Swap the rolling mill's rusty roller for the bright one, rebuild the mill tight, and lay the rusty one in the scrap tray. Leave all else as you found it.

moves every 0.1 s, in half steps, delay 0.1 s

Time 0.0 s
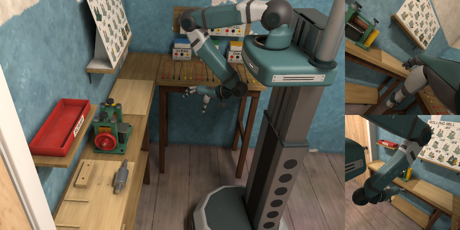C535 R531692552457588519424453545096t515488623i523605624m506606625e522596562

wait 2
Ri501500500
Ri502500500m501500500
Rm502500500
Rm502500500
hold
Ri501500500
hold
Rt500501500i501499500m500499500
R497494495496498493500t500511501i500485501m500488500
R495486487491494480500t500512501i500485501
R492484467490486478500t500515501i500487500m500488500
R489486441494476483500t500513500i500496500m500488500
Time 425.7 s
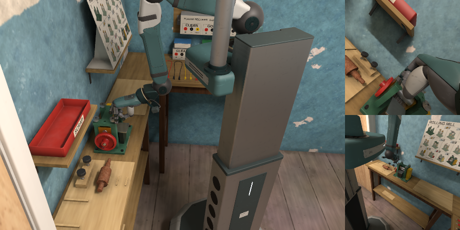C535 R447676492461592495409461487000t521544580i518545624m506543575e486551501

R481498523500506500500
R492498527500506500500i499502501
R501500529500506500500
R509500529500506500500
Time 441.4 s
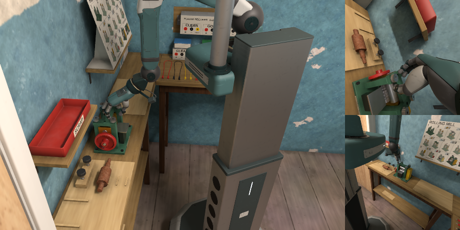C535 R446672498475594522411487456033t515523624i524571625m506572625e492537503

R497500495511488495500
R497500495509490496500
R495500495509490496500
R497508495511488493500
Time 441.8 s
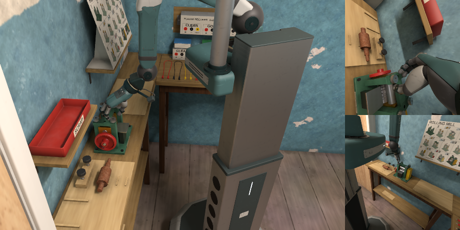C535 R445672497477593527415494448034t515523624i524571625m506572625e493536502

R497518495509488494500
R497522497505494497500
R500522498502498500500
hold
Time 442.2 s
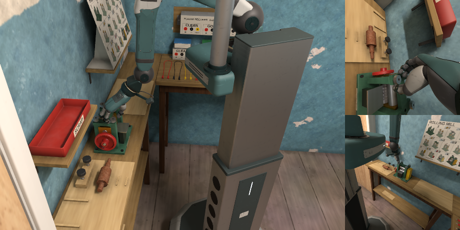C535 R445675496478592531418500442034t515523624i524571625m506572625e492538501

R502504500
hold
hold
Rt500505500i500495500m500495500
hold
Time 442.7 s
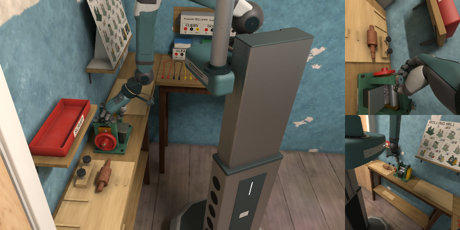C535 R445677496478592531418500442034t515523624i524571625m506572625e491539501

Rt500505500i500495500m500495500
Rt500505500i500495500m500495500
Rt500504500i500495500m500495500
Rt500499500i500495500m500495500
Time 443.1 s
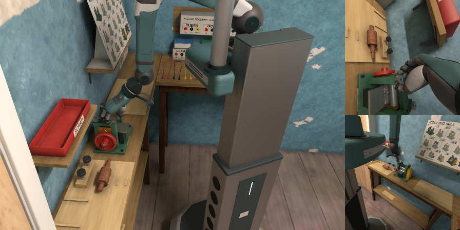C535 R445677496478592531418500442023t515528624i524566625m506566625e491539501

Ri499494500m500499500
Ri499493500
Ri499492499
R501502504t500501500i500491499
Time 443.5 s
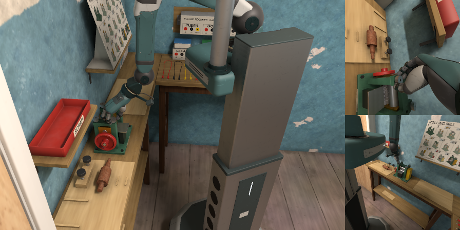C535 R444676495477592531418499442021t515526625i524562627m506563626e491539501

Rt500507499i499494498m500497499
Rt501517495i498490496m500492497
Rt502526491i497486494m499489495
Rt503527490i497484494m499489495
R501502504500502498500i496483494m499488495
R500502506490516492500
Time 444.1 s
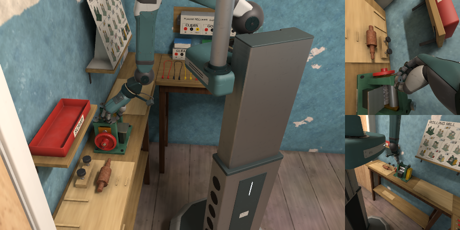C535 R445676496477592531418499442017t516529624i525561626m506561625e491539501

R496500507478530487500t501525491
R496500507473538484500
R495500512470542487500
R497500513470544489500
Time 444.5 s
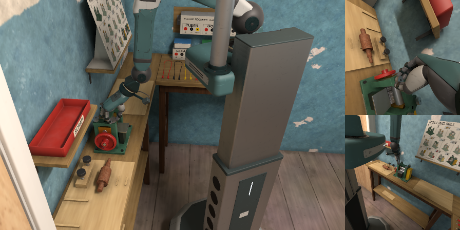C535 R444676495490597521409499459015t514530624i523559626m506562625e492538502

R497500513469544491500
R499500513470544495500
R499500515468546498500t507525491i498487495m500486494
R501500514469546499500
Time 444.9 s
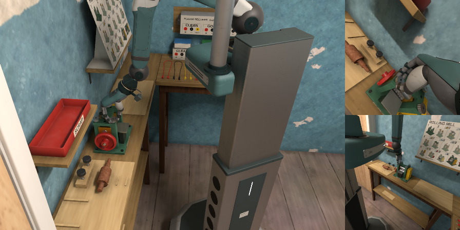C535 R444676495499600500401499490015t511530624i523558626m506563625e491538504

R503500514469544501500
R505502511468544504500t510524492
R505502511469542508500
R505502511473534507500t512523492
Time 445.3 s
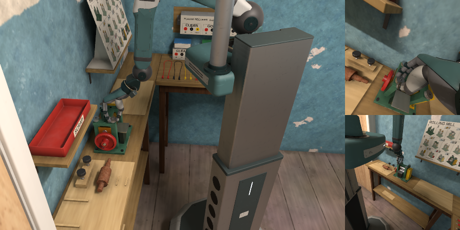C535 R444676496494597477403499523014t509532623i525557626m508563625e490539506

R504502509481524505500
R504502507488514503500t514523491i496486494m498484493
hold
Rt516524492
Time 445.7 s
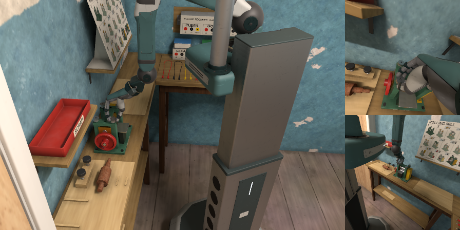C535 R444676496485593465408500539014t508532623i526558626m508563625e489541507

hold
Rt513518495i496489496m498488495
Rt504506499i498496499m499496499
Rt500499500i500501500m500501500
Rt500497500i500503500m501503500
Rt500495500i500504500m501505500
Rt504491500i500513498m500509500
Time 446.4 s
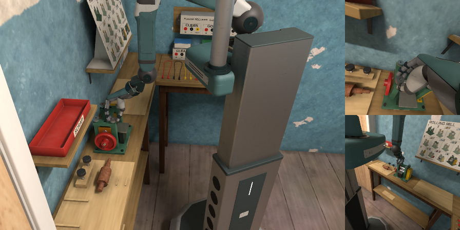C535 R444676496485592465408500540018t508530623i526561626m507565625e489541507

Rt505494500i499513498m499510500
Rt505497501i498509499m499510501
R498500500502496500500t503500501i498501500m498507501
R498500499516482496500t502501501i499497501
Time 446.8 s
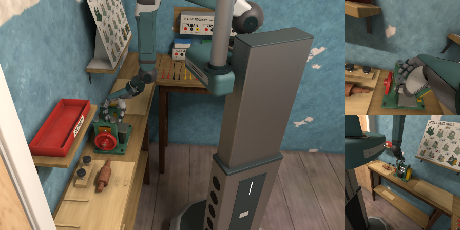C535 R445676497485592465408500540035t513523624i525573625m507572624e489542508

R495500495529466491500
R494500493535456491500
R496498491538450495500m500502502
R498498490538446497500m500500502
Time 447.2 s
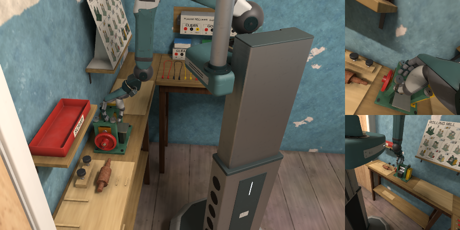C535 R444677497495598480402499519035t514523625i524570626m505576625e491539507

R500500492539446501500m501495500
R502500493538446505500m501493499
R504500493537446509500
R506500492536448514500
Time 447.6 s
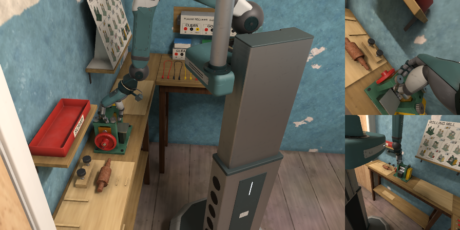C535 R444676496497600509403499478033t515523625i524570626m506573626e491538504

R506502492532454515500
R505502495524466513500
R503502497517478510500
R502500500507490504500
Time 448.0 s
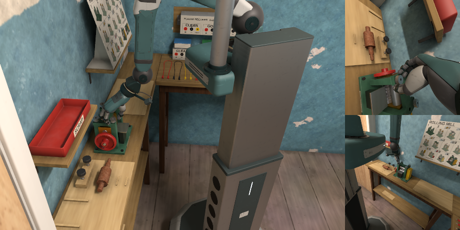C535 R445677496481594529416500446032t515523625i524570626m507570625e491539501

hold
R500500500500500500500
hold
Rt501505500i500494500m500495500
hold
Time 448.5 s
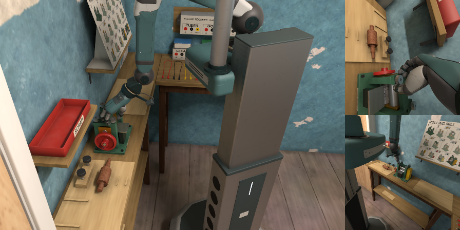C535 R445677496478592531418500442032t515524625i524570626m507570625e491539501

Rt500505500i499494500m500495500
Rt500505500i499493500m500494500
Rt500505500i500493500m500495500
Rt500499500i500492499m500494500
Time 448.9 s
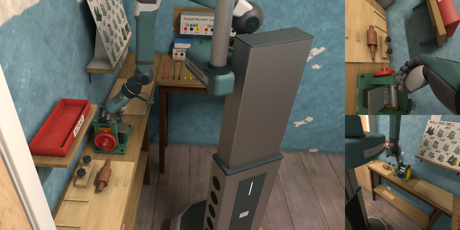C535 R445676496478592531418500442021t515528625i524565626m507564626e491539501

Ri500490498m500500499
Rt501509498i499494498m500496498
R503502503t502520495i498491497m499493497
Rt503529490i497487495m499489495
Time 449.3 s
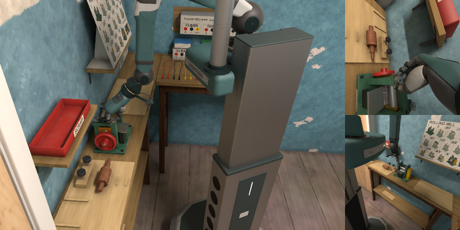C535 R444676495477592531418500442019t515528625i525561626m507562625e491539501

R501502504498502499500t503529489i497484494m499488494
R499502504488516493500m500487494
R497500505478530487500
R496500507473538484500
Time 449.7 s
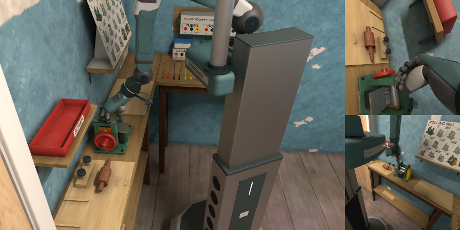C535 R444676496483595527414499449016t513530625i525560626m507561625e491539501

R496500509472542486500t506528490i496486495
R498498509470544489500
R498498509471544491500t510528489
R498500509470544495500
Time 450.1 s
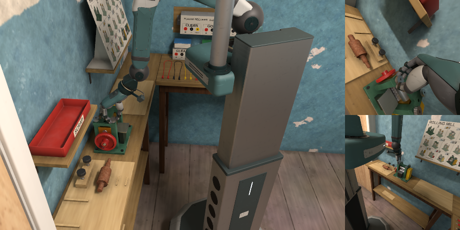C535 R444676496498600508402500479015t510530624i525559626m508562625e492538504

R500500510470544497500
R501500512469544499500m498485494
R501502512470544503500
R503502514468542506500
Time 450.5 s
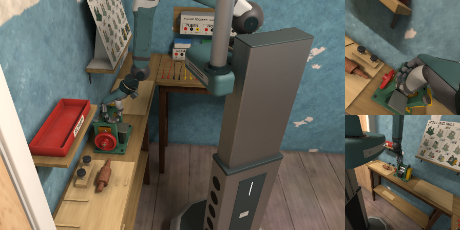C535 R444676496498599485401499511015t512531624i524558625m508564625e491538505

R505502513469540508500t511527490m498483493
R505502511475532506500
R502502510481524505500t513527490m498484494
R502502508488514503500t514527490m498483493
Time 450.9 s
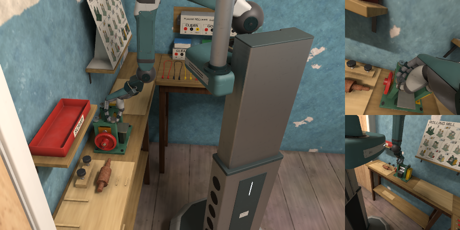C535 R444676496487594467407500536014t510532624i525558626m508564626e490541507

R502502508
hold
Rt516527490i496487495
Rt513521493i497490496m498487495
Rt504507499i499497499m499495499
Rt500499500i500501500m500501500
Rt500497500i500503500m500503500
